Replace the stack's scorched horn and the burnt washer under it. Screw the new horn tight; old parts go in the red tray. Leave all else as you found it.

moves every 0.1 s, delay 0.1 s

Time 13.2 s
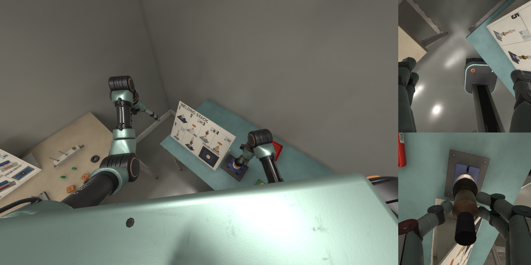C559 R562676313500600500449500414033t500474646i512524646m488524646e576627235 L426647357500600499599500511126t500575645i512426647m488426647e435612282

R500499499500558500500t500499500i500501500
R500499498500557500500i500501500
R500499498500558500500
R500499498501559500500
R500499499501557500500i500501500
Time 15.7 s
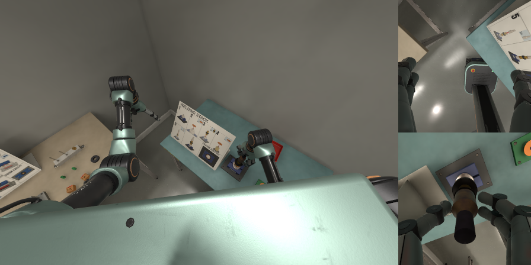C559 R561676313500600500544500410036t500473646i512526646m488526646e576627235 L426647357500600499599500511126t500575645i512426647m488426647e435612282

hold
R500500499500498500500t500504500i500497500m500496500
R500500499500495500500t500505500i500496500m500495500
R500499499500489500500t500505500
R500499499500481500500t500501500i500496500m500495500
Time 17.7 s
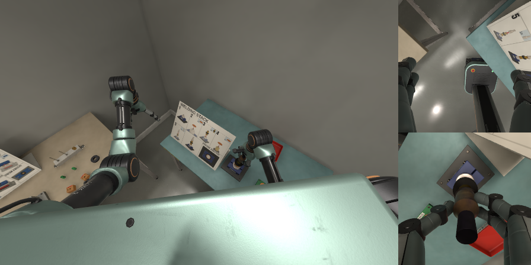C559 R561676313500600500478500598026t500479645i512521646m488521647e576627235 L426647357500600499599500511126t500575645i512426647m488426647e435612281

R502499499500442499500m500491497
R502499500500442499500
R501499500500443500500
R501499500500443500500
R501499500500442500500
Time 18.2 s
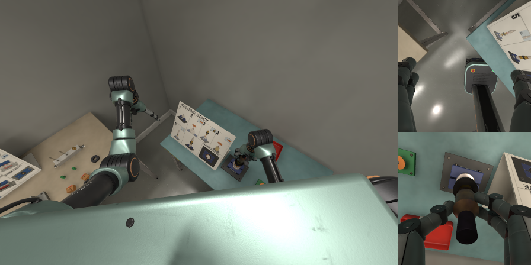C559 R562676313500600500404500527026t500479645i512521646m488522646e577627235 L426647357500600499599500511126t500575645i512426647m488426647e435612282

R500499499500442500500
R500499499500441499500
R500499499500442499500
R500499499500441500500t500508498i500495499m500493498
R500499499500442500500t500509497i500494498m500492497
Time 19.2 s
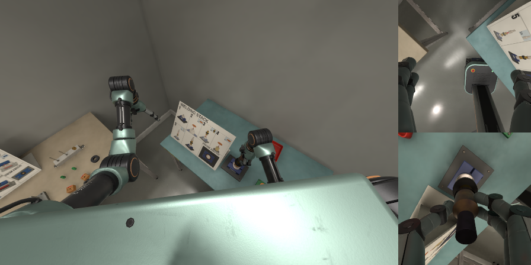C559 R562676313500600500498500400026t500478646i512521646m488521646e576627235 L426647357500600499599500511126t500575645i512426647m488426647e435612281

Rt500511497i500494499m500492498
R500499499500501500500t500508497i500496499m500494498
R500499499500504500500t500503499i500498499m500498499
R500499499500511500500t500499500i500501500m500501500
R501499499500529500500t500498500i500502500m500502500
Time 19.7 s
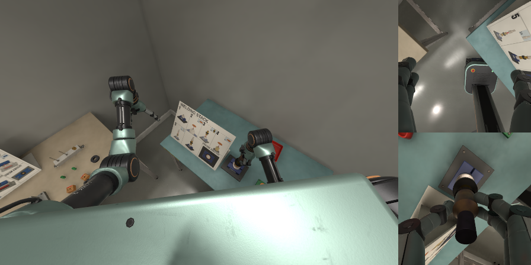C559 R562676313500600500496500400027t500478646i512521646m488522646e576627236 L426647357500600499599500511126t500575645i512426647m488426647e435612281

R501499499500546500500t500497500i500503500m500503500
R500499499500554500500i500503500
R500499499501557500500i500501500
R500500498501556500500t500499500i500501500
R500500498500556500500i500501500
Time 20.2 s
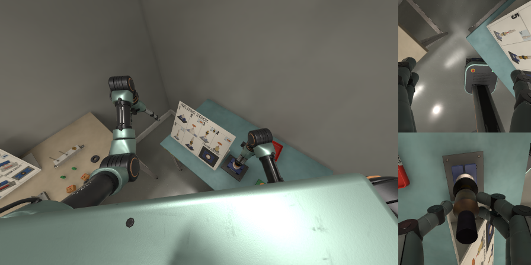C559 R562676313500600500425500434033t500474646i512524646m488525646e576627236 L426647357500600499599500511126t500575645i512426647m488426647e435612282

R500499498500556500500
R500499499500556500500
R500499498500556500500
R500499498500556500500 L500499499
R500499498501555500500i500501501
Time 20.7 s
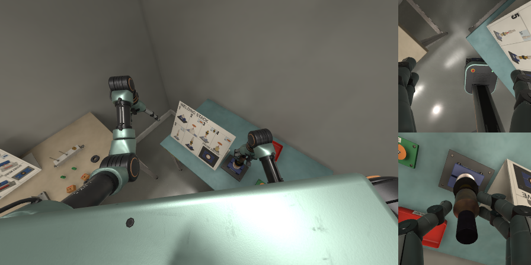C559 R562676313500600500406500534034t500474646i512525646m488525646e576627235 L426647357500600499599500511126t500575645i512426647m488426647e435612282

R500499499501556500500
R499499499500556500500
R499499499500556500500
R499499499500556500500
R499499499501556500500
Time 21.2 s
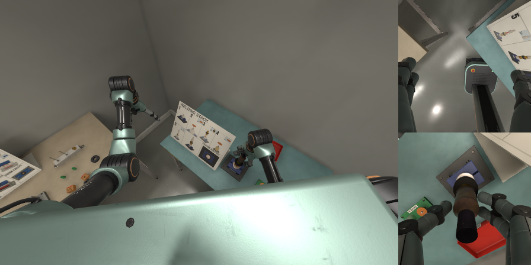C559 R562676313500600500482500598035t500474646i512526647m488525646e576627235 L426647357500600499599500511126t500575645i512426647m488426647e435612282

R500499499501555500500
R500499499500557500500
R500499499500556501500
R499500500500555500500
R499500500500556500500
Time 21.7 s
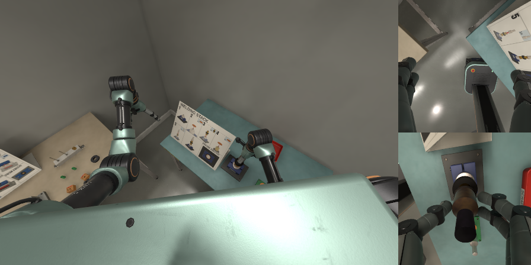C559 R561676313500600500577500563035t500474646i512526647m488525646e576627235 L426647357500600500599500511126t500575645i512426647m488426647e435612282

R499499500500556500500
R500499499500556500500
R501499499500556500500
R501499499500557500500
R500499499500556499500
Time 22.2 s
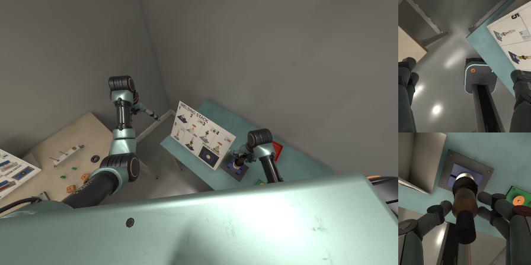C559 R561676313500600500594500465035t500474646i512526647m488525646e576627236 L426647357500600499599500511126t500575645i512426647m488426647e435612282

R500499500500555499500
R500499500501540500500
R500499499501516500500
hold
hold
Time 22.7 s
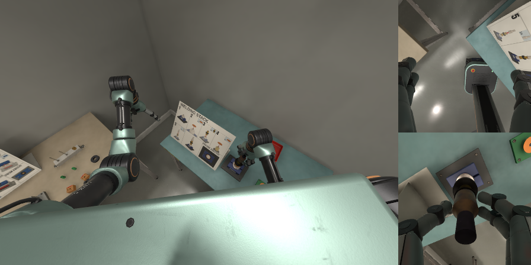C559 R561676313500600500541500409035t500474646i512526647m488525646e576627235 L426647357500600499599500511126t500575645i512426647m488426647e435612282

R500499499500498500500t500506500i500494500m500496501
R500500499500495500500
R500500499500489500500m500495500
R500499499499482500500t500502499i500499499m500499499
R500499498500466500500t500505497i500497498m500497498
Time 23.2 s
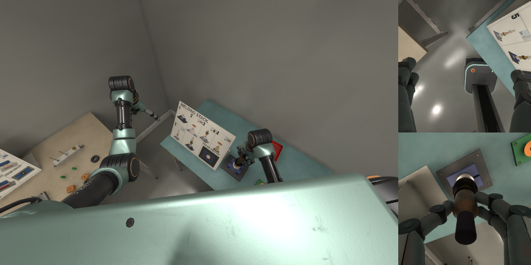C559 R561676314500600500549500413028t500477646i512522647m488522647e576627235 L426647357500600499599500511126t500575645i512426647m488426647e435612282

R499499498500450500500t500508497i500495498m500496498
R499499498500443500500t500509497m500495498
R500499498500442500500t500513496i500492498m500492498
R500499497500441500500t500516494i500490497m500489497
R500499497500443500500m500490497
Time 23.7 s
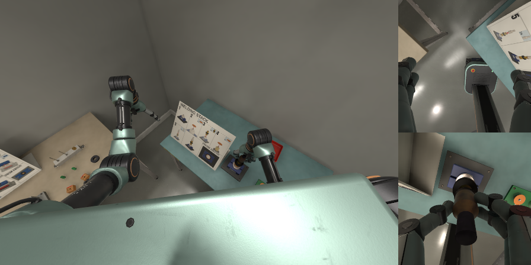C559 R561676313500600500598500482026t500478645i512520646m488522646e575627235 L426647357500600499599500511126t500575645i512426647m488426647e435612281

R501499497500443500500i500490497m500489497
R501498497500443500500t500515495m500490497
R502498498500442500500
R502499498500441500500
R502499498500443500500
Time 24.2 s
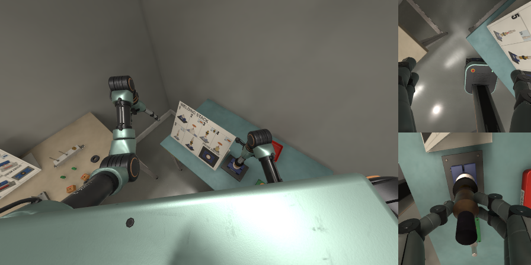C559 R561676313500600500561500579025t500478645i512520646m488521646e576627235 L427647357500600499599500511126t500575645i512426647m488426647e435612281

R502498498500443500500t500513495i500491497
R502499499500442500500m500491497
R502499499500441500500
R502498499500442500500t500512496
R502499500500442500500
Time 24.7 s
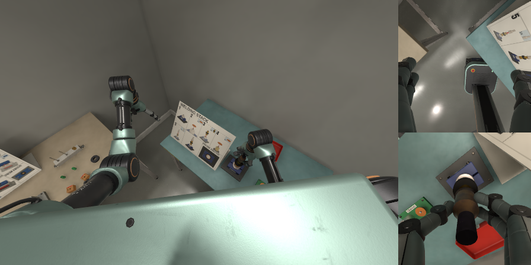C559 R561676313500600500459500591025t500479645i512521646m488522646e576627235 L426647357500600499599500511126t500575645i512426647m488426647e435612282

R502499500500441500500
R501498500501442500500
R501498500501443500500t500513495i500490497m500490497
R501499500500441499500
R500499500500441499500
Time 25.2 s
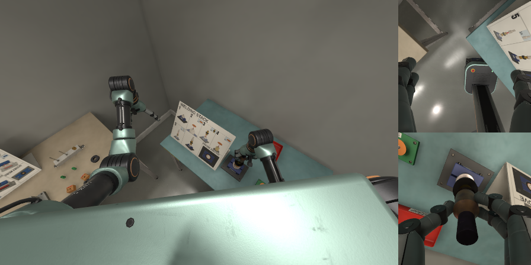C559 R562676313499600500400499507025t500479645i512521646m488522646e577626235 L426647357500600499599500511126t500575645i512426647m488426647e435612282

R500498500500443500500
R500498500500442500500
R499499500500441500500
R499499499500443500500
R499498499501446500500
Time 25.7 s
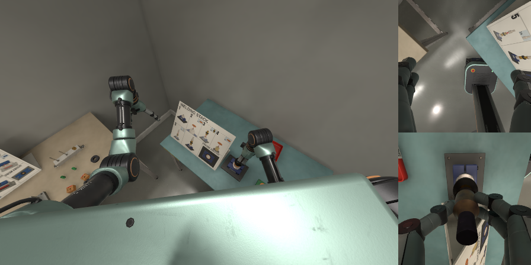C559 R562676313500600500448500414025t500479645i512521646m488522646e576627236 L426647357500600499599500511126t500575645i512426647m488426647e435612282

R499499499501465500500
R500499498500487500500
hold
hold
R500499498500504500500t500511497i500492498m500492498
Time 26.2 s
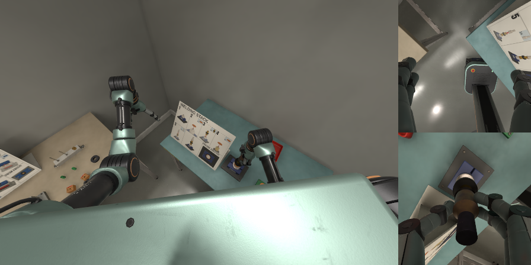C559 R562676313500600500498500400025t500479645i512520646m488522646e576627236 L426647357500600499599500511126t500575645i512426647m488426647e435612281

R500499498500511500500t500504499i500497499m500497499
R500499498500529500500t500499500i500501500m500501500
R500499499500546500500t500498500i500502500m500502500
R500499499500554500500t500498500i500503500m500503500
R500499499501556500500
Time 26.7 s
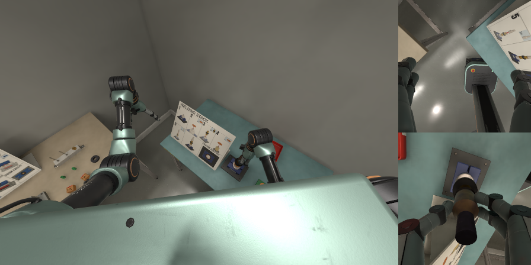C559 R562676313500600500458500409029t500476645i512521646m488523646e576627236 L426647357500600499599500511126t500575645i512426647m488426647e435612282

R500499499501556500500m500501500
R501499498500556500500
R501499498500557500500t500499500i500501500
R500499498500557500500i500502500
R499499499500555500500t500499500
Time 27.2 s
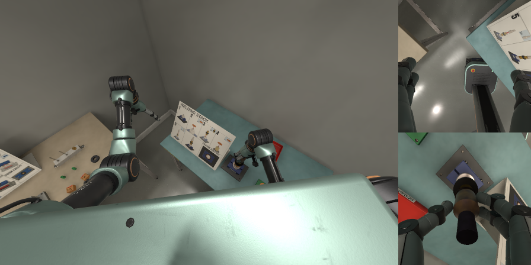C559 R562675313500600500400500492032t500475645i512524646m488525646e577627235 L426647357500600499599500511126t500575645i512426647m488426647e435612282

R500499499500555500500t500499500
R500499498500556500500m500501500
R499499498500556500500
R499499499500556500500
R499499499500555500500
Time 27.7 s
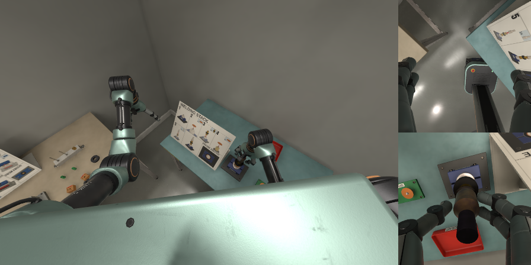C559 R562675313500600500445500583034t500474646i512525646m488525646e576627235 L426647357500600499599500511126t500575645i512426647m488426647e435612282

R499499499500556500500
R499499499501555500500
R500500499501555500500
R500500499500557500500
R500499499500557500500
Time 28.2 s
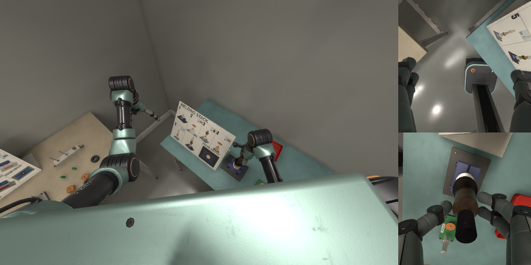C559 R561675313500600500543500590035t500474646i512525646m488526646e576627235 L426647357500600499599500511126t500575645i512426647m488426647e435612282

R499499500500556500500
R499499500500555500500
R499499499500556500500
R500499499501556500500
R500499499501557500500
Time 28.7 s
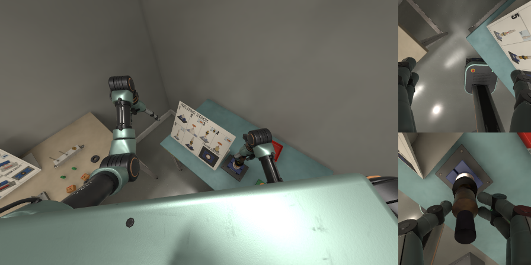C559 R561675313500600499600500507035t500474646i512525646m488526646e575627236 L426647357500600499599500511126t500575645i512426647m488426647e435612282

R501499500500555500500
R501499500500556500500
R500499500500555500500
R500499499500539500500
R500499499500518500500
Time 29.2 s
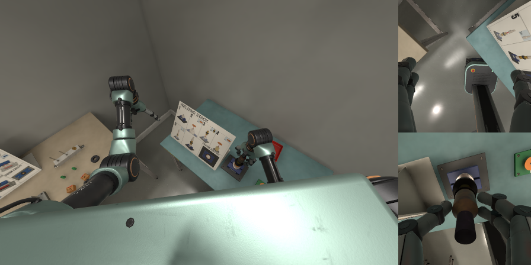C559 R561675314500600500555500417035t500474646i512525646m488526646e576627236 L426647357500600499599500511126t500575645i512426647m488426647e435612282

hold
hold
R500500499500497500500t500502500i500499500m500499500
R500500499500495500500t500505500i500496500m500496500
R500499499500490500500
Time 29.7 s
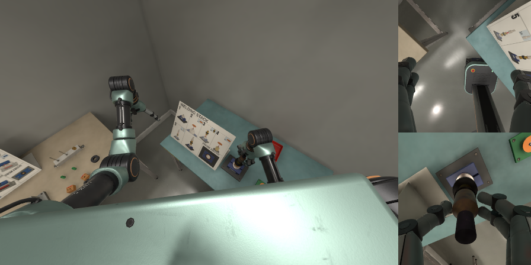C559 R561675314500600500543500410034t500474646i512525646m488526646e576627236 L426647357500600499599500511126t500575645i512426647m488426647e435612282

R500499499500481500500t500504500i500496500m500496500
R499499498500465500500t500501499i500501500m500501500
R499499498500451500500t500509497i500495499m500495499
R500499497500444500500t500516494i500490497m500490497
R500499498500442500500t500519493i500486496m500487496
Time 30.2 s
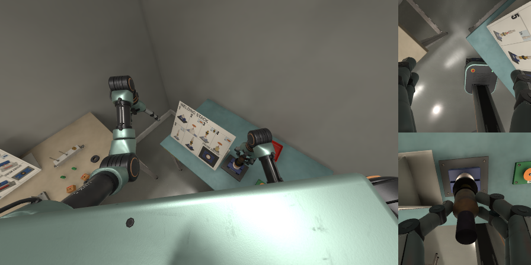C559 R561675313500600500582500442028t500477645i512522646m488523646e575627236 L426647357500600499599500511126t500575645i512426647m488426647e435612281

R500499498500442500500i500488496
R501499497500441500500
R501499497500441500500t500516495i500490497
R501499498500442500500t500515495m500489497
R502499498500442500500m500490497
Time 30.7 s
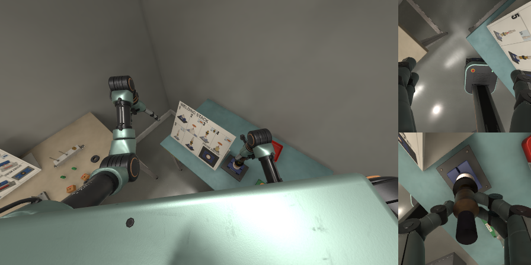C559 R561675313500600500589500545025t500479645i512521646m488521646e575627235 L427647357500600499599500511126t500575645i512426647m488426647e435612281

R502499498500441500500t500514495i500491497
R502499498500442500500t500513495m500491497
R502499499500441500500i500492498
R502499499500441500500t500512496
R502499499500441500500
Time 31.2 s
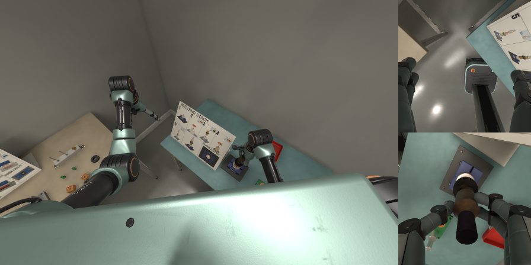C559 R561675313500600500501500600025t500479645i512521646m488522646e576627235 L427647357500600499599500511126t500575645i512426647m488426647e435612282

R502499500500443500500
R501499500500443500500
R501499500500442500500
R501499500500442500500
R500499500500443500500
